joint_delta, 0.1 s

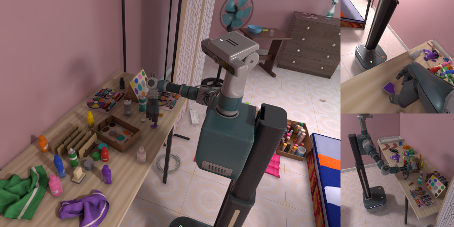R joints 28 54 -24 72 92 -104 -111, 438 -371 52, -1 1 -100, -41 91 1, 28, tips 15 17 124, 15 76 125, 6 43 74, -10 40 66, -21 39 60. Torso joints 700. Base. Camera 56 688 988, 21 -76 -61, -94 -33 9

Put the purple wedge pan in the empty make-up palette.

R511487482481479492462499t500500500m500500500r500500499l500500500 B500500500
